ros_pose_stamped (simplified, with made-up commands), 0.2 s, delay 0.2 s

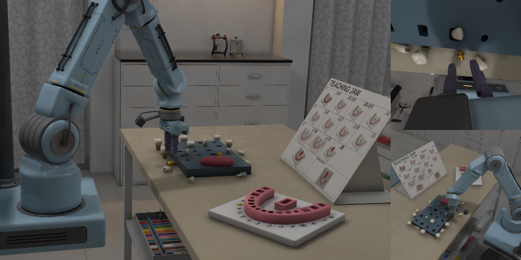R 410 223 57, 0 0 -100, 33 -94 0, 25. Base. Camera 41 -1372 494, 26 94 -23, 96 -26 3
pose: {position: {x: 0.4098, y: 0.2232, z: 0.0567}, orientation: {x: -0.986, y: -0.168, z: -0.002, w: 0.001}}
gripper: {position: 0.0248}
base: {forward: 0.0000, left: 0.0000, turn_left: 0.000}

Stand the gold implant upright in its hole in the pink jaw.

pose: {position: {x: 0.4106, y: 0.2225, z: 0.0339}, orientation: {x: -0.985, y: -0.172, z: -0.003, w: 0.001}}
base: {forward: 0.0000, left: -0.0001, turn_left: 0.000}
